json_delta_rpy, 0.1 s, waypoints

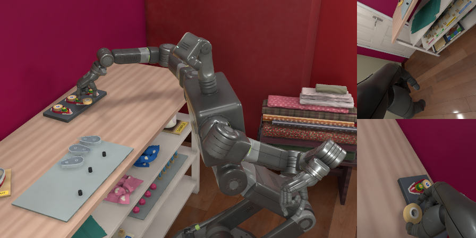R 522 -475 895, -1 0 -100, 100 4 -1, 24, tips 15 20 124, 15 73 125, 6 44 67, -10 41 59, -22 41 54. L -121 463 921, 11 40 -91, -97 26 0, 12, tips 15 -27 124, 16 -65 126, 7 -44 74, -10 -40 66, -21 -39 59. Base. Camera 401 1533 1941, -13 -85 -51, -99 16 -1

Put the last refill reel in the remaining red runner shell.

{"right": {"position": {"x": 5.6, "y": -56.9, "z": 0.3}, "rotation": {"roll": -0.3, "pitch": -0.1, "yaw": 0.0}, "grip": 0.09, "thumb": {"thumb_x": 0.3, "thumb_y": 5.5, "thumb_z": -0.8}, "index": {"index_x": 0.6, "index_y": -5.5, "index_z": -0.7}, "middle": {"middle_x": 0.0, "middle_y": 0.0, "middle_z": 1.4}, "ring": {"ring_x": -0.1, "ring_y": -0.3, "ring_z": 0.3}, "little": {"little_x": 0.7, "little_y": -0.8, "little_z": 0.8}}, "left": {"position": {"x": 0.0, "y": 0.3, "z": -0.1}, "rotation": {"roll": -0.1, "pitch": 0.0, "yaw": 0.0}, "grip": 0.11, "thumb": {"thumb_x": 0.1, "thumb_y": 0.0, "thumb_z": 0.0}, "index": {"index_x": -0.1, "index_y": 0.0, "index_z": 0.0}, "middle": {"middle_x": 0.0, "middle_y": 0.1, "middle_z": -0.6}, "ring": {"ring_x": 0.0, "ring_y": 0.0, "ring_z": 0.1}, "little": {"little_x": 0.6, "little_y": -0.1, "little_z": -0.6}}}
